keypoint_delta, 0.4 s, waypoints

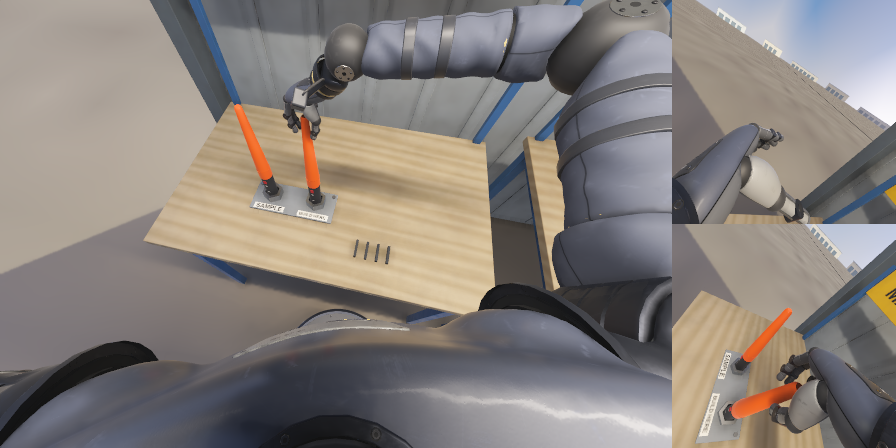R -74 410 451, 0 100 1, -81 0 59, 33, tips 15 23 124, 24 71 126, 6 71 126, -10 40 66, -21 40 59. L -503 135 243, 2 34 94, 100 3 -3, 96, tips 15 12 123, 21 -106 124, 4 -106 125, -13 -107 122, -28 -104 102. Base. Head -8 64. Camera 745, 0 90 44, 100 0 0

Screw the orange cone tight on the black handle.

R500500502505500530494500469t500505499i500497499m500497499r500501499l500499499 L500500500 B500500500
